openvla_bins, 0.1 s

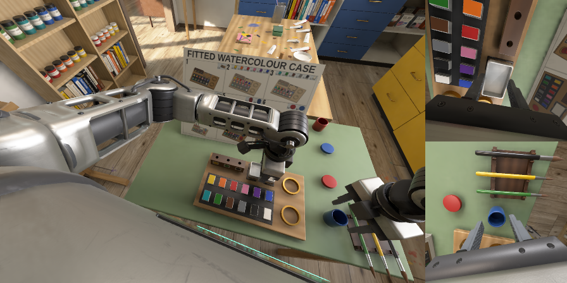R 345 190 406, 0 56 83, 17 82 -55, 56. L 159 92 493, 0 56 83, 28 -80 53, 49. Base. Head 20 56. Camera 509, 0 -56 -83

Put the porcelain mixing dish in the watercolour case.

128 132 133 128 128 128 129 128 129 130 128 128 128 90 128 128 128 128 128
